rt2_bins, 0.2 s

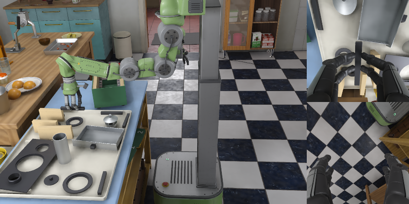R 65 -597 776, 0 0 -100, 69 72 0, 126, tips 18 -74 147, 18 74 147, -18 74 147, -18 -74 147. L 582 285 927, -1 1 -100, 2 100 1, 10, tips 18 14 144, 18 -13 144, -18 -13 144, -18 13 144. Base. Camera -5 1694 1756, 11 -87 -49, -99 -9 -5

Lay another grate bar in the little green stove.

0 128 128 128 128 128 128 0 128 128 128 128 128 128 128 128 128 128 128 128 140 88 136 127 129 134 255 128 128 128 128 128 128 128 128 128 128 128 128 128 128 128
